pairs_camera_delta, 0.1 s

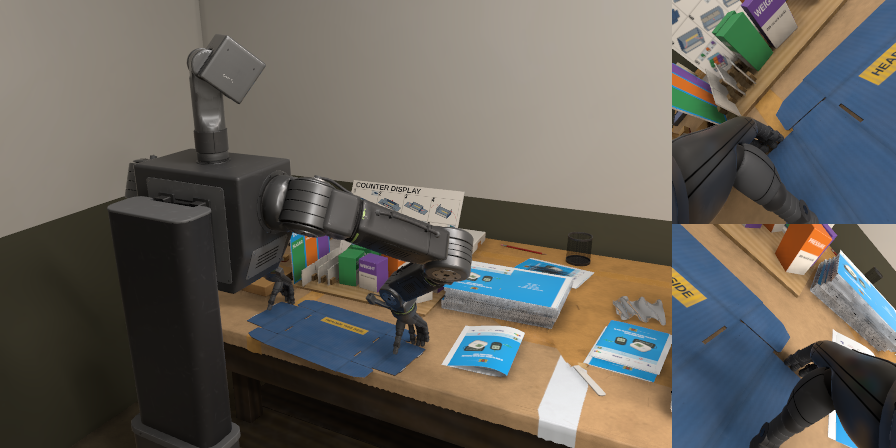R 183 321 1651, -9 98 18, 61 -9 79, 81, tips 13 -10 103, 18 89 104, 4 91 106, -11 90 102, -24 88 86. L -168 244 1911, -9 98 17, -61 8 -79, 81, tips 13 10 103, 18 -89 104, 3 -89 105, -11 -91 102, -24 -88 86. Base. Camera 1672, -3 -94 -33

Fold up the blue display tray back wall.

R: position x=-9 y=+6 z=-12 rotation rx=-0.8 ry=-2.4 rz=-0.5 thumb thumb_x=+0 thumb_y=+0 thumb_z=+0 index index_x=+0 index_y=+0 index_z=+0 middle middle_x=+0 middle_y=-6 middle_z=+0 ring ring_x=+0 ring_y=+0 ring_z=+0 little little_x=+0 little_y=+0 little_z=+0 | L: position x=-20 y=+10 z=-26 rotation rx=-0.1 ry=-2.4 rz=-0.7 thumb thumb_x=+0 thumb_y=+0 thumb_z=+0 index index_x=+0 index_y=+0 index_z=+0 middle middle_x=+0 middle_y=+2 middle_z=+0 ring ring_x=+0 ring_y=+1 ring_z=+1 little little_x=+0 little_y=+0 little_z=+0 | base forward=+0 left=+0 turn_left=+0.0
